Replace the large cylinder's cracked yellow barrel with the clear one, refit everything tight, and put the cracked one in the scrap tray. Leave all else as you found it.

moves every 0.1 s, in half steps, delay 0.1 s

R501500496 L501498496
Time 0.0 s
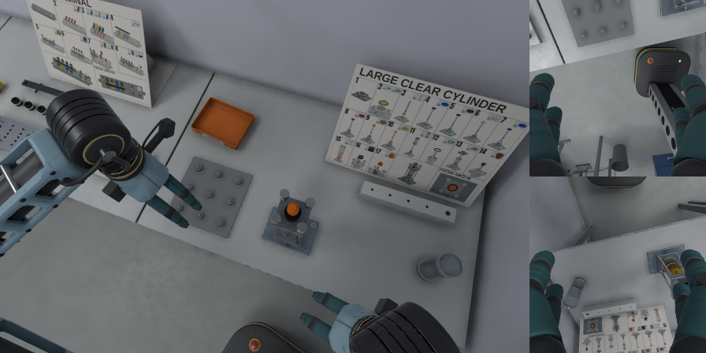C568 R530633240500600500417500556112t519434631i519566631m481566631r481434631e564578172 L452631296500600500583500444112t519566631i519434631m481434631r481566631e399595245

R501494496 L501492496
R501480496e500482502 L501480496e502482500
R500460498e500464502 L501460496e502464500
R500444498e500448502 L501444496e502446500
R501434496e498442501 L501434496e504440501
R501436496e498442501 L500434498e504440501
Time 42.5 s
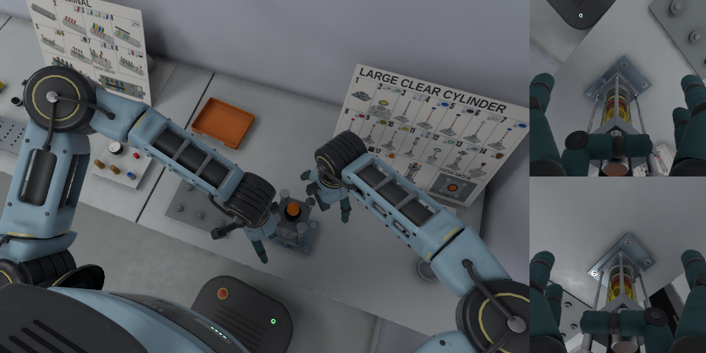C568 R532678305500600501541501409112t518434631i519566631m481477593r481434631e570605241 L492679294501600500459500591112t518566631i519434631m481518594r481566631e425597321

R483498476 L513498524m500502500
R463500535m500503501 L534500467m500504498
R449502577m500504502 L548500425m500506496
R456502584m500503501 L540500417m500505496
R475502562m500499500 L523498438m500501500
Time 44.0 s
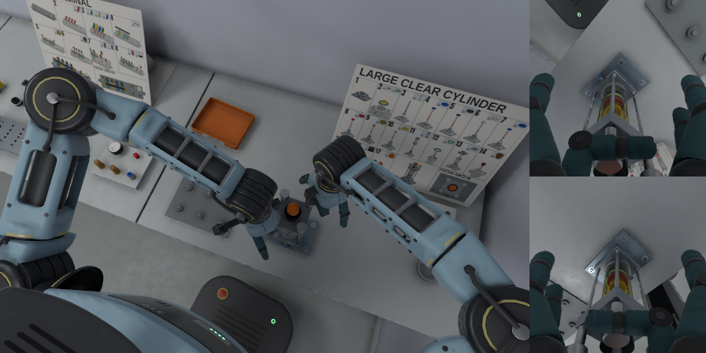C568 R529678309499600500541500409112t518434631i519566631m481483595r481434631e569605243 L495679291501600500459500591112t518566631i519434631m481523591r481566631e427598321

R506502512m500495497 L491498486m500497504
R529500472m500493498 L468498523m500493506
R530498460m500493499 L466498533m500493504
Rm500497500 Lm500496502
Rm500501500 L490500508m500500499
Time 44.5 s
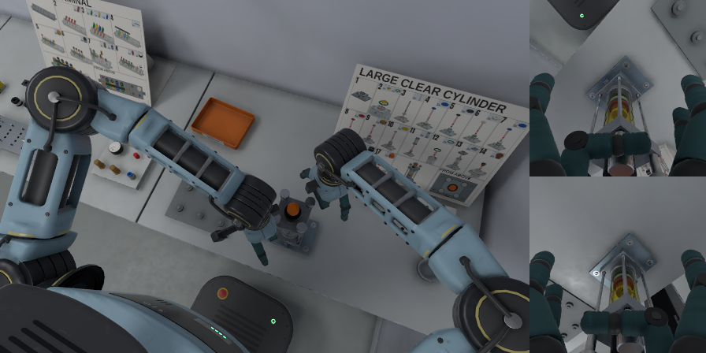C568 R531678309500600500541500409112t518434631i519566631m481478593r481434631e568606245 L493678290501600500459500591112t518566631i519434631m481518596r481566631e428597320

R501500496 Lm500502498
hold
hold
R504498466 L491498529m500501499
R507498442e522490458 L489498555
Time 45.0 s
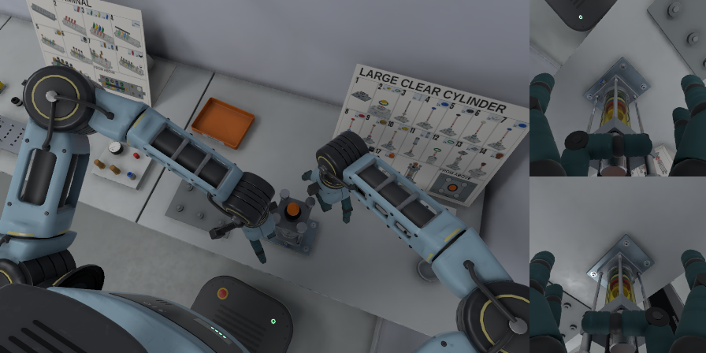C568 R531678309500600500541500409112t518434631i519566631m481480593r481434631e568605244 L492678291500600500459500591112t518566631i519434631m481519594r481566631e427597321

R499498444 L498498553
R481498477 L514498520
R461498534 L535498465
R449500577m500500501 L550498425m500502499e574490472
R456500584m500499500 L539498419
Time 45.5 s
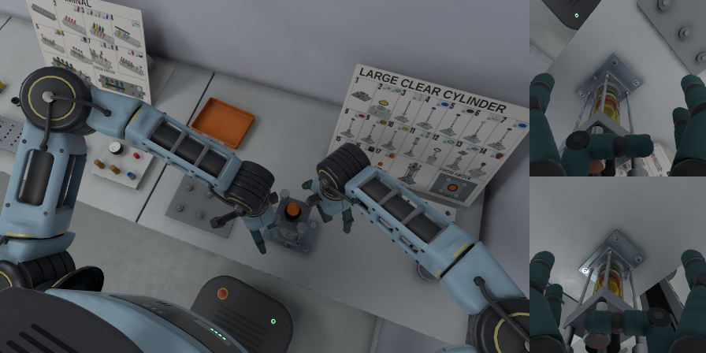C568 R531678304500600500541500409112t518434631i519566631m481481594r481434631e570604240 L493678295500600500460500591112t518566631i519434631m481521592r481566631e425598322

R475500562m500497498 L520498439m500498503
R507500512m500494496 L487500485m500495506
R530498466m500494495 L465498529m500493507
R537498429 L458498564m500493506
R528498416m500501500 L467498579m500499500
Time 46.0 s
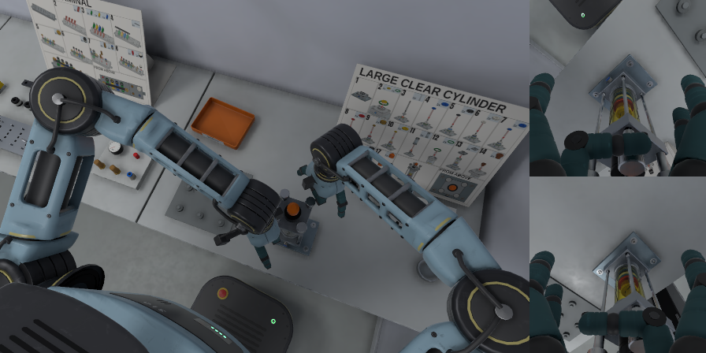C568 R531678309500600500541500409112t518434631i519566631m481476591r481434631e568605244 L493678291501600500459500591112t518566631i519434631m481517597r481566631e427596320

R505500435m500503503 L490500559m500503497
R483498476m500504503 L513500524m500504496
R463500535 L535500465m500504496
R451500577m500504503 L547500423m500504495
R460502585m500504503 L538500416m500504495
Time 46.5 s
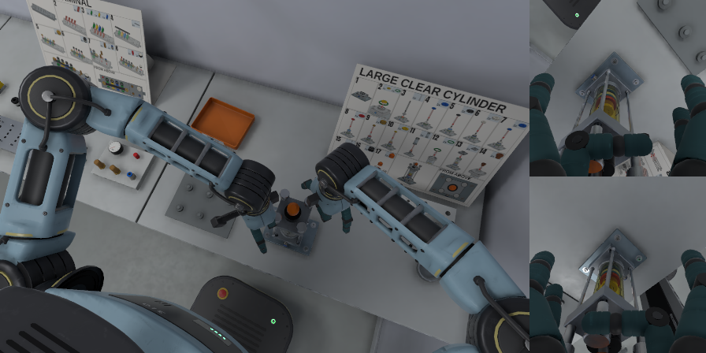C568 R530678305500600500541500409112t518434631i519566631m481480593r481434631e571604240 L493678295500600500459500591112t518566631i519434631m481521593r481566631e425598321

R479502563500502500500m500501502 L519498437500502500500m500501499
R511500515500516498500m500498500e492494508 L486498482500516502500m500497502
R535500475503532497500m500494497 L461498520500532502500m500494505
R540498452503544497500m500493496 L458498541500544502500m500493506
R531500448500548498500m500497498 L466500548500548502500m500498503
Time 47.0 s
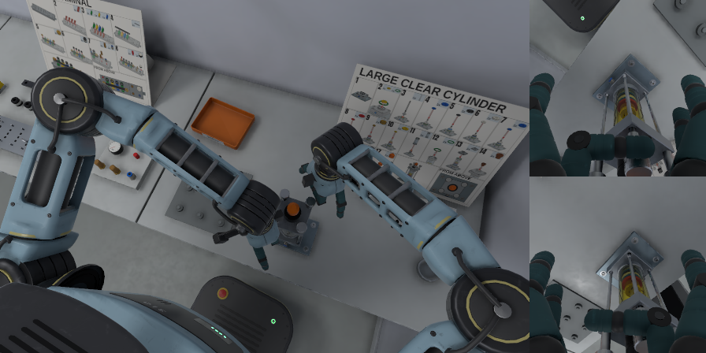C568 R530678311500600500532500405112t518434631i519566631m481480594r481434631e566605247 L494678289501600500468500595112t518566631i519434631m481520593r481566631e430597319

R520500449500550500500m500501500 L478500548500550502500m500501500
R513500452500550500500 L487502548500550500500
R507500450498552500500 L493500548502550500500m500502498
R502500449498552500500m500501500 L497500549502550500500m500501499
R498500448498550500500 L501500548502550500500
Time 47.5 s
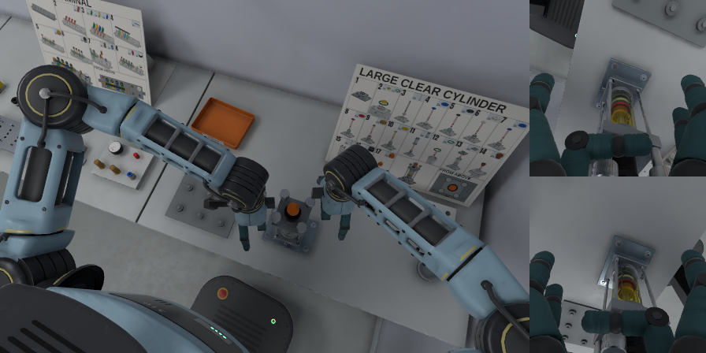C568 R534678301500600501497501400112t518434631i519566631m481479594r481434631e571603238 L490678299500600500503500600112t518566631i519434631m481520594r481566631e422600323

R494500447500550500500 L506500546500550500500
R489500450500550500500 L510500545500550500500
R485500451498550501500e506490475 L514500546502550500500
R480500452498550501500 L519500543502552500500
R478500454498550500500 L523500542502552500500
